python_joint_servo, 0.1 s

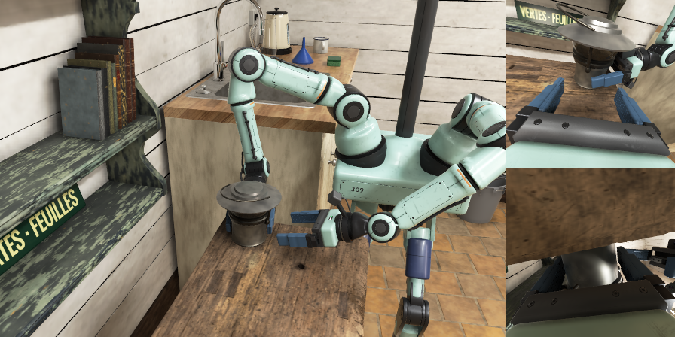R joints 68 39 11 131 -69 -69 -14, 305 -371 785, 95 17 -26, -17 98 0, 94. L joints -3 70 28 93 67 30 27, 317 -264 805, -12 -96 -26, -99 12 0, 94. Torso joints 291. Camera 1204 -116 1401, -87 -24 -44, -27 96 1
right.servo_j([1.188, 0.687, 0.197, 2.281, -1.196, -1.212, -0.253])
right.gripper.move(0.094)
left.servo_j([-0.056, 1.224, 0.486, 1.618, 1.176, 0.523, 0.478])
left.gripper.move(0.094)
torso.move(0.291)

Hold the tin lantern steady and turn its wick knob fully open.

right.servo_j([1.195, 0.686, 0.192, 2.287, -1.206, -1.218, -0.254])
